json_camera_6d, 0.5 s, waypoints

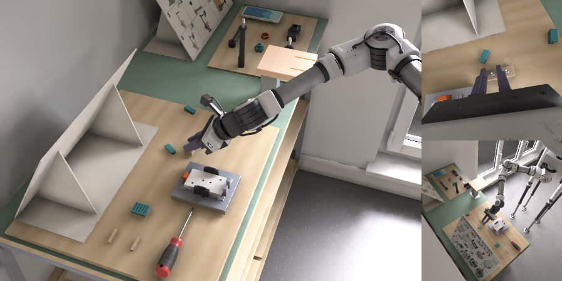R -54 9 1350, -68 32 66, 35 -65 67, 21. Base. Camera 1841, 0 -72 -70
{"arm": {"position": [-0.054, 0.009, 1.350], "rotation": [-0.646, -0.691, -0.325, 0.353, -0.648, 0.674], "gripper": 0.021}, "base": [0.000, 0.000, 0.000]}

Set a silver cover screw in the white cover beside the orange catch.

{"arm": {"position": [-0.054, 0.009, 1.350], "rotation": [-0.646, -0.691, -0.326, 0.353, -0.648, 0.674], "gripper": 0.000}, "base": [0.000, 0.000, 0.000]}
